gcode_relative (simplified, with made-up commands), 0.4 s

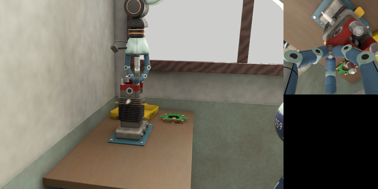R 561 -139 233, -1 -1 -100, 4 -100 1, 8, tips 0 -12 146, 10 6 146, -10 6 146. Base. Camera 520 792 411, 2 -97 -25, -100 -3 1

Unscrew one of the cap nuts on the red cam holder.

G91 G1 X0.2 Y0.0 Z0.2 A0.4 B0.0 C48.6 S0.0
